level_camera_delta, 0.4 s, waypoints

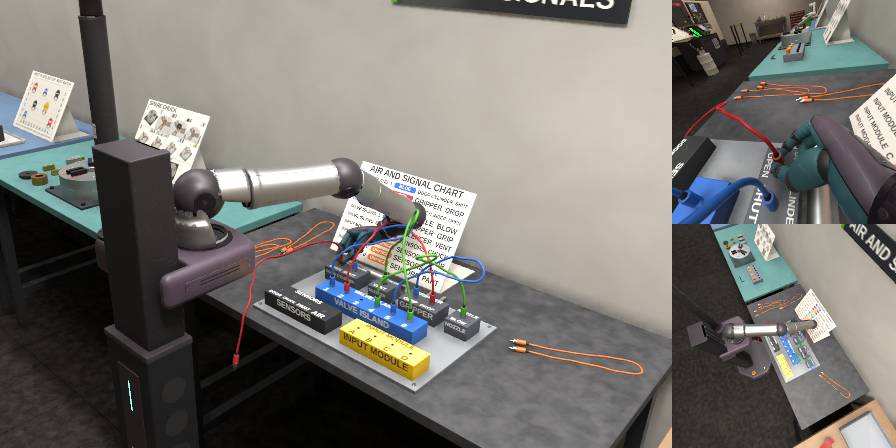R 38 850 1701, -54 69 -47, -66 0 75, 3, tips 18 36 124, 16 62 126, 6 45 62, -10 44 55, -22 42 51. Base. Camera 1726, 1 40 92, 100 -2 0

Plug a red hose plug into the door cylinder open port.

R500500500500500500511t498491500i499505500m500499507r500498503l501498505 B500500500
